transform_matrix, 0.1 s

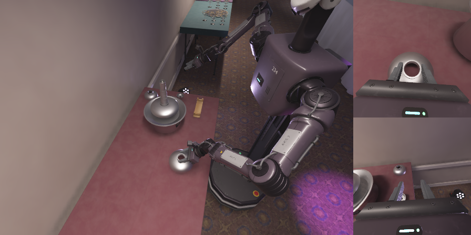R 400 -542 260, 76 -31 -58, -38 -93 0, 46. L 523 94 71, 68 -20 -70, -28 -96 0, 49. Base. Camera 591 591 984, -6 -66 -75, -99 11 -2
right matrix: 0.534 -0.380 0.756 0.400 -0.218 -0.925 -0.311 -0.542 0.817 0.001 -0.576 0.260; gripper: 0.046
left matrix: 0.675 -0.276 0.685 0.523 -0.195 -0.961 -0.196 0.094 0.712 -0.001 -0.702 0.071; gripper: 0.049
base: 0.000 0.000 0.000

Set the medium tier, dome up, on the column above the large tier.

right matrix: 0.533 -0.380 0.756 0.399 -0.218 -0.925 -0.311 -0.542 0.817 0.001 -0.576 0.260
left matrix: 0.670 -0.301 0.679 0.525 -0.213 -0.954 -0.213 0.083 0.711 -0.002 -0.703 0.107; gripper: 0.039
